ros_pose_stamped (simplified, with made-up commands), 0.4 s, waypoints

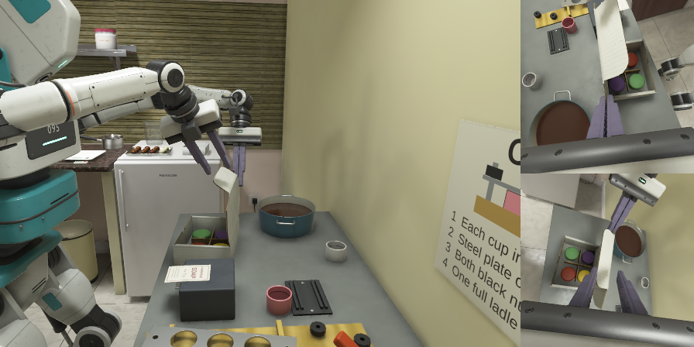R 578 -47 1083, 31 49 -82, 94 -1 35, 40. L 614 120 988, 1 -46 -89, -100 1 -1, 2. Base. Camera 712 -869 1306, -3 96 -28, 100 4 2
right_pose: {position: {x: 0.5780, y: -0.0467, z: 1.0833}, orientation: {x: -0.645, y: -0.702, z: -0.298, w: 0.056}}
right_gripper: {position: 0.0400}
left_pose: {position: {x: 0.6144, y: 0.1204, z: 0.9876}, orientation: {x: 0.682, y: -0.693, z: 0.170, w: 0.163}}
left_gripper: {position: 0.0019}
base: {forward: 0.0000, left: 0.0000, turn_left: 0.000}

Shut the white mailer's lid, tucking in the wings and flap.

right_pose: {position: {x: 0.5936, y: -0.1236, z: 1.0493}, orientation: {x: -0.679, y: -0.692, z: -0.214, w: 0.118}}
left_pose: {position: {x: 0.6055, y: 0.1206, z: 0.9865}, orientation: {x: 0.676, y: -0.698, z: 0.194, w: 0.135}}
left_gripper: {position: 0.0003}
base: {forward: -0.0001, left: 0.0000, turn_left: 0.000}
